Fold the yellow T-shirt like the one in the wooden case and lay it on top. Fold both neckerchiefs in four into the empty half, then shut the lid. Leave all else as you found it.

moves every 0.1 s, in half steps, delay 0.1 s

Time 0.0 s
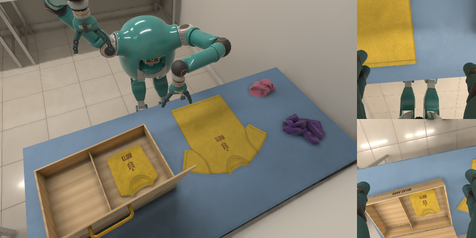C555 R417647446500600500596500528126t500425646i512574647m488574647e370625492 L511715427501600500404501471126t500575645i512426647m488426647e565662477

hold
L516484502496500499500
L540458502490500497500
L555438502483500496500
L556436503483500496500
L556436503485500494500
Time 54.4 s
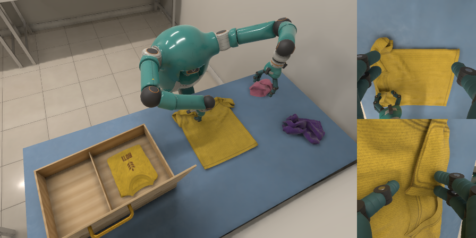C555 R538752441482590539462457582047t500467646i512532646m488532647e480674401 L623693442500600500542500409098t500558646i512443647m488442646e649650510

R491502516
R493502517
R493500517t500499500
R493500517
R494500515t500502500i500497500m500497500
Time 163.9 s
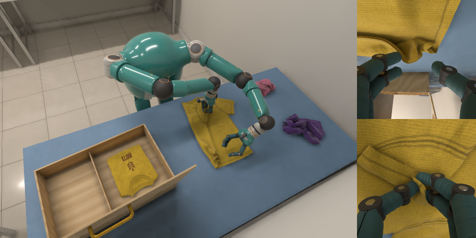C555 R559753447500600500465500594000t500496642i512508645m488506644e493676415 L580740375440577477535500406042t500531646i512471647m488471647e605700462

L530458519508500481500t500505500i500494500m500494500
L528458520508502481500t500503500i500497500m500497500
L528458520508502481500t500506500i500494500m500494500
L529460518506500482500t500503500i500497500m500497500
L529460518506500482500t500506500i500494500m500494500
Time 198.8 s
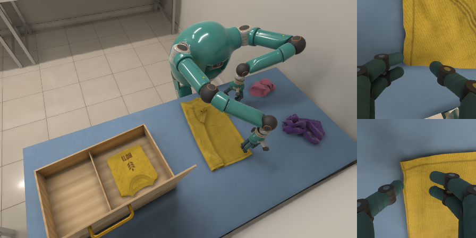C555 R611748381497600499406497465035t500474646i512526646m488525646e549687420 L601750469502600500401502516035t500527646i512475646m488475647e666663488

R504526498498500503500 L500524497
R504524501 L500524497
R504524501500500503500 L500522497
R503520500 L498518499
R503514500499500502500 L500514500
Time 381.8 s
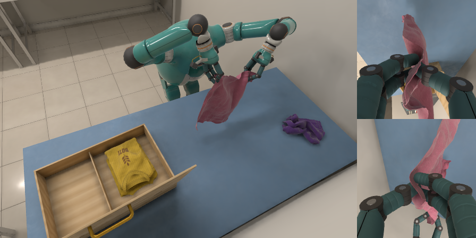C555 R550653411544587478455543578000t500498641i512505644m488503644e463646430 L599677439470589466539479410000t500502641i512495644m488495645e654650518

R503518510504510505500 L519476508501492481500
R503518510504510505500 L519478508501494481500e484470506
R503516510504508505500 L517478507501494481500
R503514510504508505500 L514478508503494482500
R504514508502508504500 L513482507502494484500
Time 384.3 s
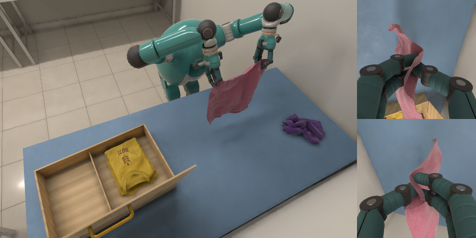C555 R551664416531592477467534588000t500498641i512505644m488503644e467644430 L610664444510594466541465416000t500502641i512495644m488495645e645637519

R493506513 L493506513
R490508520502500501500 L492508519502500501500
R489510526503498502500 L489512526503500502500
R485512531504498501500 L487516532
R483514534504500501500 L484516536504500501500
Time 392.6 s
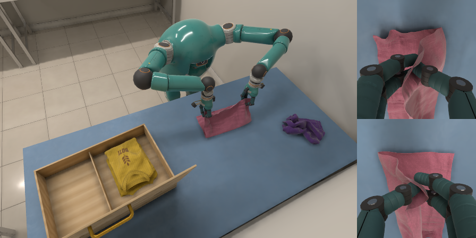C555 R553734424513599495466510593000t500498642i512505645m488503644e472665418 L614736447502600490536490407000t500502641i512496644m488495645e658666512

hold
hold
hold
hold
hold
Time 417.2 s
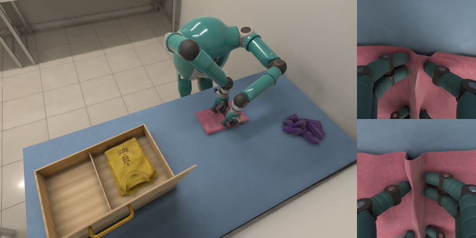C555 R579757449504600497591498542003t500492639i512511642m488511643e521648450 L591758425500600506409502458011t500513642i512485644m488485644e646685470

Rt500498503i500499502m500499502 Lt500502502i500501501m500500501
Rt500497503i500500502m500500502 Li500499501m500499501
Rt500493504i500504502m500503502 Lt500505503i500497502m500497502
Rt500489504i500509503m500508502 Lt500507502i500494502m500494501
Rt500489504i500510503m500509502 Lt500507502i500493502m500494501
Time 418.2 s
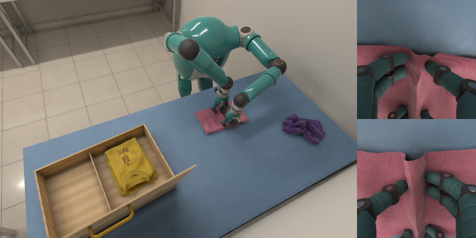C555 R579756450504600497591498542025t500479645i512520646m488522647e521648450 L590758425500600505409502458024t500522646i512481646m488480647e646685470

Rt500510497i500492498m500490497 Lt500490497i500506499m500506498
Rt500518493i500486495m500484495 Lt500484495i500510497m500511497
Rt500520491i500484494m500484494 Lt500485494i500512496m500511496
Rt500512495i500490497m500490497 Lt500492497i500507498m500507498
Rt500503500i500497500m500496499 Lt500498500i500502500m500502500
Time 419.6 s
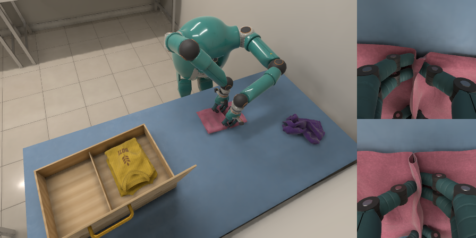C555 R579756449504600497591498542000t500493642i512509644m488511645e521648450 L590758425500600506409502458000t500507642i512491644m488491645e646685470

Rt500521488i500482492m500480491 L503506500t500479487i500518491m500518491
L503508500t500478487i500519491m500518491
hold
Rm500480490
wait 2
R499504502 L501502498
R499498502 L501496498
R500490500i500482491 L501488498
R500482500t500522487 L503480500
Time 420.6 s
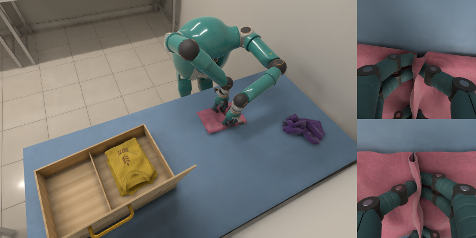C555 R579755449504600497591498542000t500492642i512509645m488510645e521648450 L590757425500600506409502458000t500506642i512491645m488491645e646684470

R500474500 L500474500m500518491
R500470500 L500470500
R500468500 L500468500
R500466500 L500466500
R500462500 L500462500
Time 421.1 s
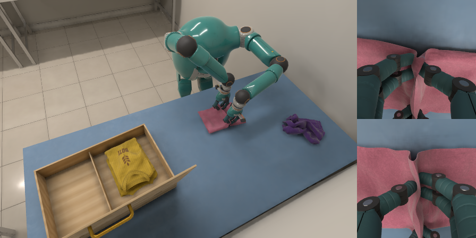C555 R579747449504600497591498542000t500493642i512509645m488510645e517644452 L591749425500600506409502458000t500507642i512491645m488492645e646680470

R500458500 L500458500
R500456500 L500458500
R500456500 L500456500
R500456500 L500456500
R500454500 L500454500
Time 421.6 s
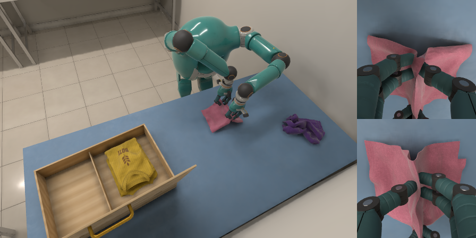C555 R579735449504600497591498542000t500493642i512509645m488510645e513639454 L591737425500600505409502458000t500506642i512490645m488492645e646674471

R500456500 L500454500
R500456500 L500456500
R502456501 L500458500
R500458500 L502460501
R500462500 L502460501
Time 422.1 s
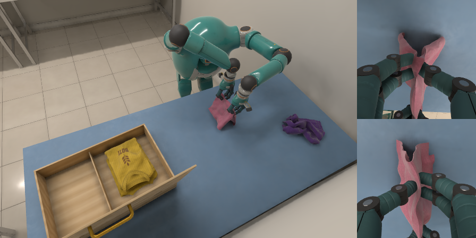C555 R579723450504600497591498542000t500493642i512509645m488510645e509635457 L591725425500600505409502458000t500507642i512490645m488492644e645669472

R501464498 L500462500
R500468500 L498466499
R500470500 L500470500
R500472500 L499476502
R500478500 L500478500
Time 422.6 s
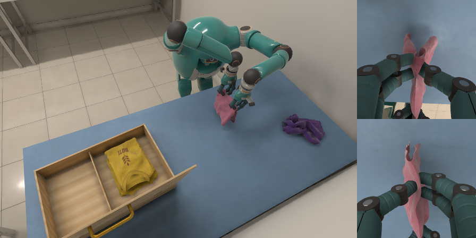C555 R579714450504600497591498542000t500493642i512509645m488510645e507632459 L591716425500600506409502458000t500506642i512490645m488492644e644665473

R500484500 L500482500
R501488498 L500488500
R501492498 L500494500
Le499494502
hold
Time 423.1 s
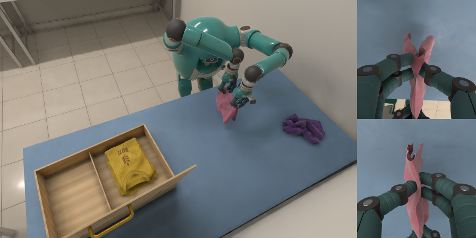C555 R579711449504600497591498542000t500493642i512509645m488510645e506631460 L591713425500600506409502458000t500506642i512490645m488492644e644663473

hold
hold
hold
hold
hold
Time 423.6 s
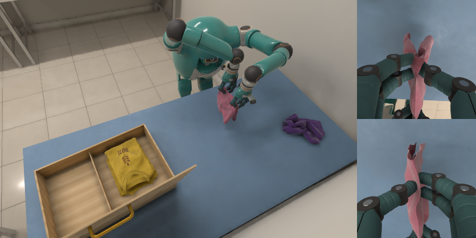C555 R579711449504600497591498542000t500493642i512509645m488510645e506631460 L591713425500600506409502458000t500506642i512490645m488492644e644663473

hold
hold
hold
hold
hold
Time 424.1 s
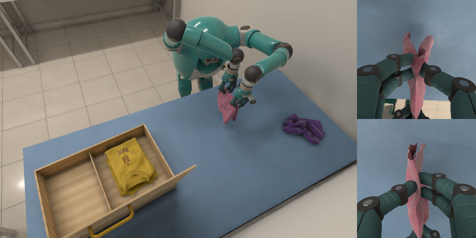C555 R579711449504600497591498542000t500493642i512509645m488510645e506631460 L591713425500600506409502458000t500506642i512490645m488492644e644663473

hold
hold
hold
hold
hold
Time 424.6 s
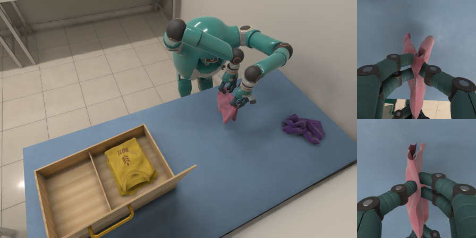C555 R579711449504600497591498542000t500493642i512509645m488510645e506631460 L591713425500600506409502458000t500506642i512490645m488492644e644663473

hold
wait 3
R498498499500498500500 L502498501500498500500
R497494498500494500500 L502494501500494500500
R495492497499490502500 L503492500499490502500
R493490495499488502500 L503490500499488502500
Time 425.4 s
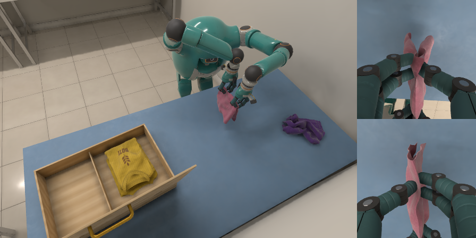C555 R579711449504600497589498545000t500493642i512509645m488510645e505631460 L591712425500600505411502455000t500506642i512490645m488492644e644662474

R492488494500486500500e485512490 L503488502500486500500
R490488493500484500500e482516487 L503486502500484500500
R490486490499482502500e485514490 L504486501500482500500
R491484491499482502500e487516488 L505484503499480502500
R489482492499480502500e482520484 L507482505499478502500
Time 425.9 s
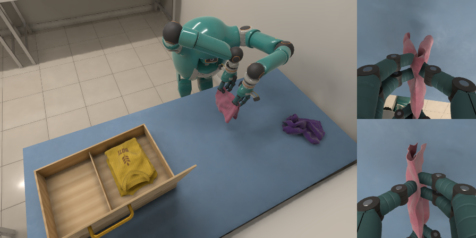C555 R576707447503600497582499558000t500493642i512509645m488510645e501635457 L592709425498600505418501442000t500506642i512490645m488492644e646660475

R487482491499476502500 L506480502500478500500
R488482489502474501500 L505480503500476500500
R488480486502474501500 L504480505499474502500
R488482486499474502500 L505482506502472501500
R489482485499472502500 L505482506502472501500
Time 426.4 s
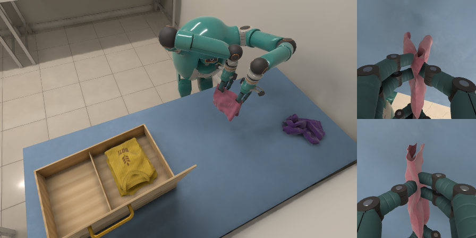C555 R573702444503600498566500575000t500493642i512509645m488510645e497637455 L593704426496600503433500425000t500506642i512490645m488492644e647657477

R489482485500470500500 L504482508500472500500
R489482485500470500500 L501482508500470500500
R489482485500470500500 L501482508500470500500e502478511
R490482483500470500500 L503482510500470500500e503478512
R489482485500470500500 L503480510500470500500
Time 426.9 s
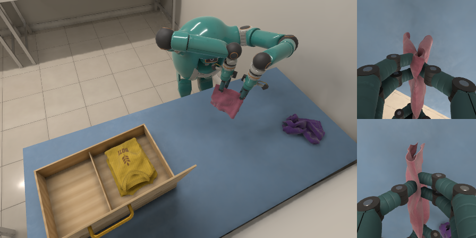C555 R570697440504600498543500590000t500493642i512509645m488510645e494639454 L594699428495600502457500410000t500506642i512490645m488492644e649652480

R489482485500470500500 L503482510502470501500
R492484484500472500500 L502484511502470501500
R496486485500472500500 L500488510500472500500
R499488484502472501500 L500488510500472500500
R498490486500474503500 L499488512500474500500
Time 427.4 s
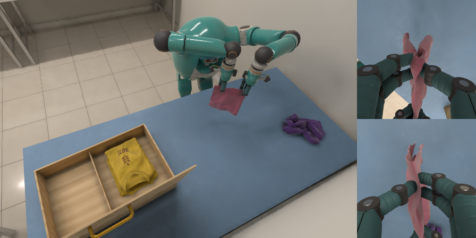C555 R568693435504600499517500599000t500493642i512509645m488510645e493641453 L594694431495600501483500401000t500506642i512490645m488492644e650649482

R499490487499474502500 L497488510500476500500
R499490487498476499500 L497490510500476500500
R498490489500478500500 L499490509500476500500
R498490489500480500500 L500490507500480500500
R500492490500482500500 L500492507502482501500
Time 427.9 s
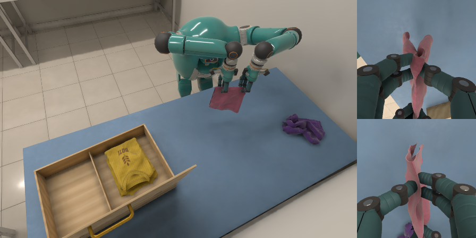C555 R567690432504600500494500600000t500493642i512509645m488510645e494642452 L594691434495600499506500400000t500506642i512490645m488492644e651647484

R498494489500484500500 L500494507502484501500
R499494492500486500500 L500494507500486500500
R499494494500486500500 L498494506500488500500
R499496494500490500500 L499494504500490500500
R499496494500492500500 L500496503500492500500
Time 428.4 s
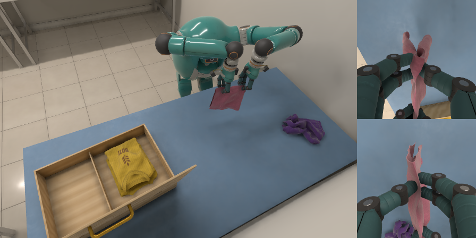C555 R567688430504600501480500598000t500493642i512509645m488510645e495643452 L594690435495600499520500402000t500506642i512490645m488492644e651645486

hold
L502500501501498498500
hold
L500500500
hold
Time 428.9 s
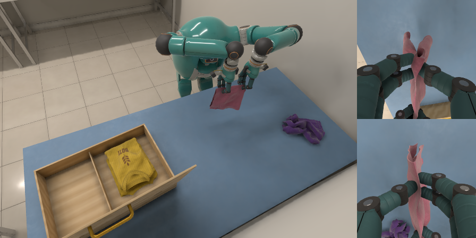C555 R567688429504600501477500597000t500493642i512509645m488510645e495643451 L594689436495600499523500403000t500506642i512490645m488492644e651645486

hold
hold
B500499500
B500497500
B500495500
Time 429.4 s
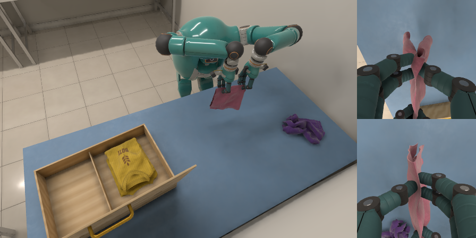C555 R567688429504600501477500597000t500493642i512509645m488510645e494643451 L594689436495600499523500403000t500506642i512490645m488492644e650645485

B501494501
B501492501
B501490501
B502488501
B502486501
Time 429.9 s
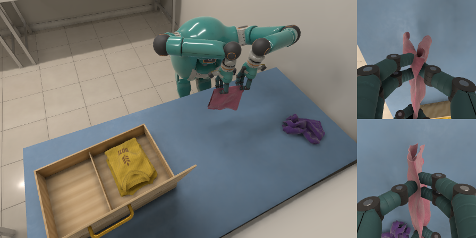C555 R563688428504600501477500597000t500493642i512509645m488510645e490643449 L590689434495600499523500403000t500506642i512490645m488492644e646645484

B502484501
B502482501
B502481501
B502479502
B503478502
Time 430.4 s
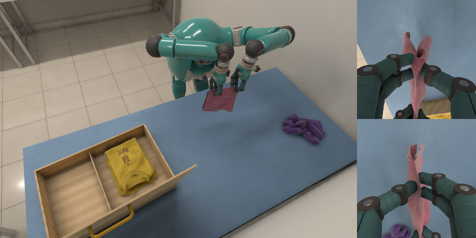C555 R555688425504600501477500597000t500493642i512509645m488510645e481643446 L581689431495600499523500403000t500506642i512490645m488492644e637645481

B503476502
B503474502
B503473502
B503472502
B504470502
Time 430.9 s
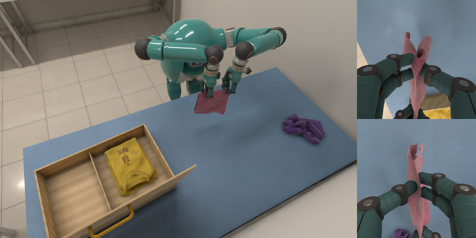C555 R543688420504600501476500597000t500493642i512509645m488510645e469643440 L569689427495600499524500403000t500506642i512490645m488492644e624645477

B504469502
B504468502
B504466503
B504465503
B504464503
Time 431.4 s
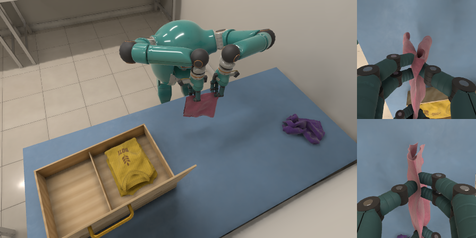C555 R528688414504600501475500597000t500493642i512509645m488510645e453643433 L554689421495600499525500403000t500506642i512490645m488492644e608645471

B504464502
B505463503
B505462503
B505461503
B504461503
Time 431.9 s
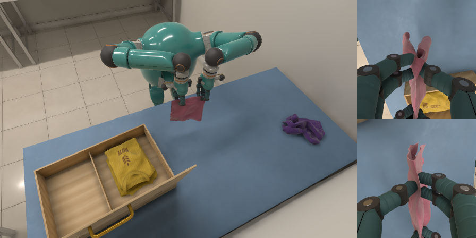C555 R510688406504600501474500597000t500493642i512509645m488510645e435643425 L536689413495600499526500403000t500506642i512490645m488492644e589645464

B504461503
B505460503
B505459503
B505459503
B505460503
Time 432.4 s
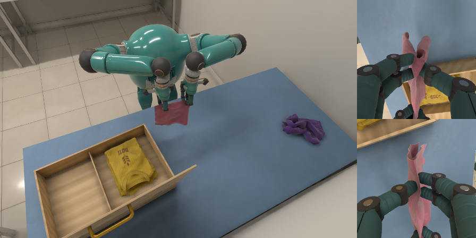C555 R491688398504600501473500596000t500493642i512509645m488510645e416643416 L517689405495600499527500404000t500506642i512490645m488492644e570645457

B505460503
B505459503
B505459503
B505460503
B505460503
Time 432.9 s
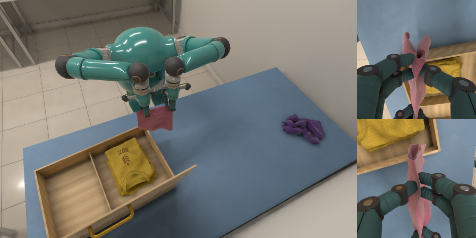C555 R471688389504600501472500596000t500493642i512509645m488510645e396643406 L497689397495600499528500404000t500506642i512490645m488492644e550645449

B505460503
B504461503
B504462503
B504462503
R500500500 B505463503
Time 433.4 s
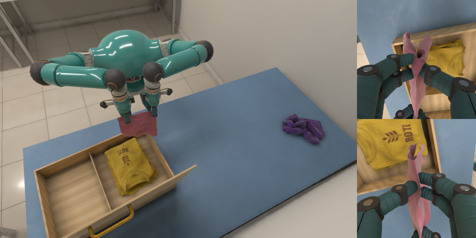C555 R453688381504600501471500596000t500493642i512509645m488510645e378643397 L479689389495600499529500404000t500506642i512490645m488492644e531645442

B505464502
B504465502
B504466503
B504467503
B504468502
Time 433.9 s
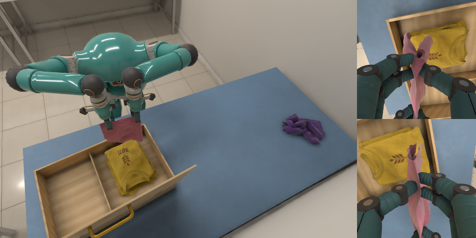C555 R437688373504600501470500595000t500493642i512509645m488510645e361643389 L463689382495600499530500405000t500506642i512490645m488492644e514645435

B504469502
B503471502
B503472502
B503474502
B503475502
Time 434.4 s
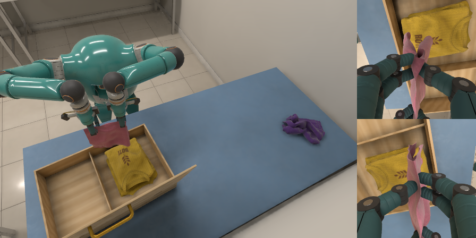C555 R423688367504600501469500595000t500493642i512509645m488510645e348643382 L449689375495600499531500405000t500506642i512490645m488492644e500645429

B503477502
B503478502
B502480502
B502481501
B502483501
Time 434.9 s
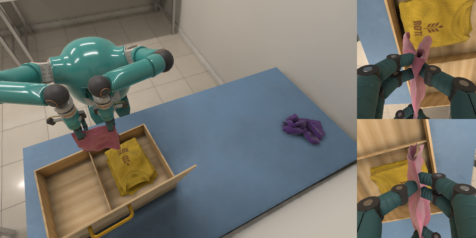C555 R413688361504600501468500595000t500493642i512509645m488510645e338643376 L439689370496600499532500405000t500506642i512490645m488492644e490645425

B502485501
B502487501
B501489501
B501491501
B501493501
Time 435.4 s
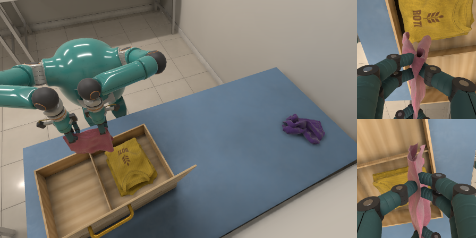C555 R406688358504600501468500595000t500493642i512509645m488510645e332643373 L432689367496600499532500405000t500506642i512490645m488492644e484645422

B501494500
B500496500
hold
hold
hold
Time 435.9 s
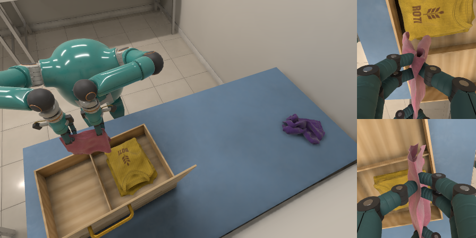C555 R404688357504600501468500595000t500493642i512509645m488510645e331643372 L430689366496600499532500405000t500506642i512490645m488492644e482645422

hold
hold
hold
hold
L500500500
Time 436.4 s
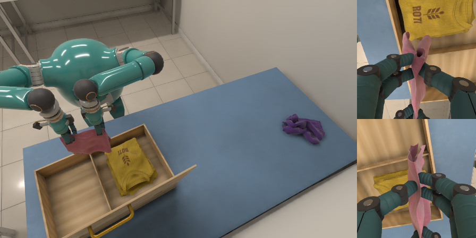C555 R405688357504600501468500595000t500493642i512509645m488510645e331643372 L430689366495600499532500405000t500506642i512490645m488492644e482645422

R500500500
hold
hold
hold
B501497501
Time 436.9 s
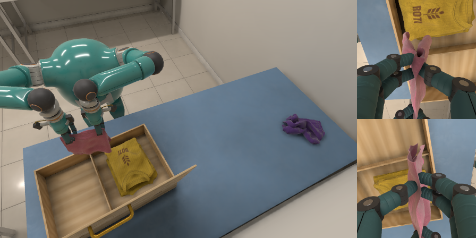C555 R405688357504600501468500595000t500493642i512509645m488510645e331643372 L430689366495600499532500405000t500506642i512490645m488492644e482645422

B504490505
B507482509
B509476512
B511472513
Rm500480490 B511470514
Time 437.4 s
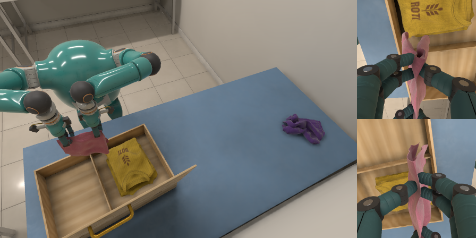C555 R401688352504600501465500594000t500493642i512509645m488510645e326643364 L427689362495600498535500406000t500506642i512490645m488492644e476645418

B510473513
B508478511
B506485507
hold
B501499501
